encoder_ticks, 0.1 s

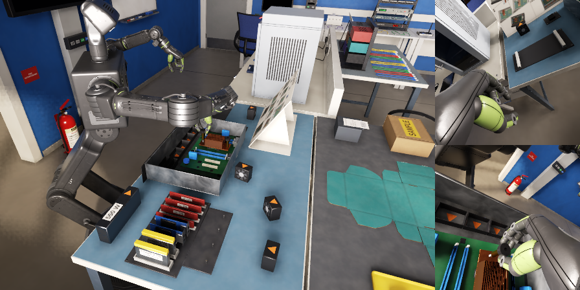R joints 98 38 -106 91 136 -74 -90, 414 -110 95, -2 4 -100, -65 76 4, 16, tips 14 31 124, 24 63 125, 6 61 125, -10 43 56, -22 42 51. L joints 118 104 -96 125 92 -74 8, 349 401 193, 0 0 -100, -96 26 0, 15, tips 15 -26 124, 15 -68 125, 6 -43 74, -10 -40 66, -21 -39 59. Torso joints 414. Base. Camera 225 -1188 745, 19 81 -56, 98 -21 3
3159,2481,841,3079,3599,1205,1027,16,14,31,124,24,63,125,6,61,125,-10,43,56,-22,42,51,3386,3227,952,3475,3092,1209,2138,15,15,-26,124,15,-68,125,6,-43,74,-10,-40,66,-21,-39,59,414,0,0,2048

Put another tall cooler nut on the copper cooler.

3147,2481,841,3075,3595,1210,1018,1,15,46,120,22,56,123,6,54,122,-10,43,56,-21,42,51,3386,3226,952,3474,3092,1209,2139,14,15,-25,125,15,-67,125,6,-43,73,-10,-40,66,-21,-39,58,414,0,0,2048
